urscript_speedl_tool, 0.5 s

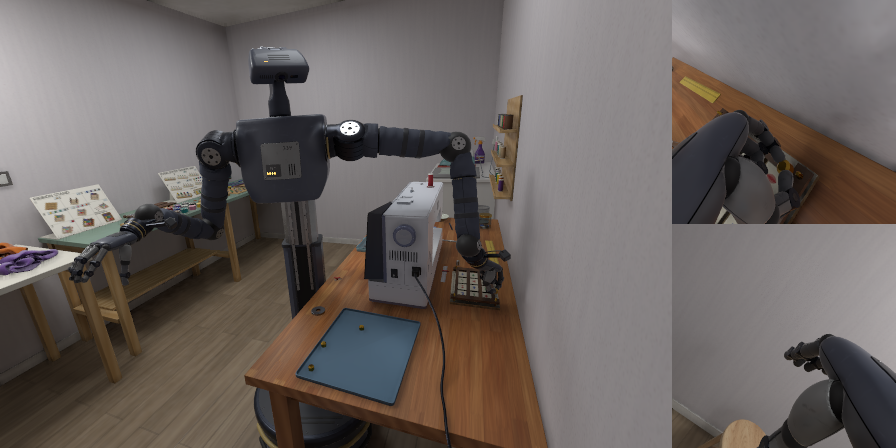R -607 340 738, -13 85 -51, -21 -53 -82, 96, tips 15 -12 123, 21 106 124, 4 106 125, -13 107 122, -28 104 102. L 494 586 970, 9 99 -12, -78 0 -63, 2, tips 19 -36 106, 18 -61 108, 6 -45 62, -10 -43 56, -22 -42 51. Base. Camera 644, -2 30 95, 100 7 0

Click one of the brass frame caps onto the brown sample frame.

speedl(in_tool([0.000, 0.000, 0.000, 0.00, 0.00, 0.00]), a=5) # right
rq_move(0) # right
set_thumb([0.000, 0.000, 0.000]) # right
set_index([0.000, 0.000, 0.000]) # right
set_middle([0.000, 0.000, 0.000]) # right
set_ring([0.000, 0.000, 0.000]) # right
set_little([0.000, 0.000, 0.000]) # right
speedl(in_tool([0.006, 0.002, 0.016, 0.00, 0.00, 0.00]), a=5) # left
rq_move(255) # left
set_thumb([-0.001, 0.012, 0.008]) # left
set_index([-0.003, -0.012, 0.008]) # left
set_middle([0.000, -0.003, -0.002]) # left
set_ring([0.000, 0.000, 0.000]) # left
set_little([-0.001, 0.000, -0.002]) # left
set_base([0.000, 0.000, 0.000])
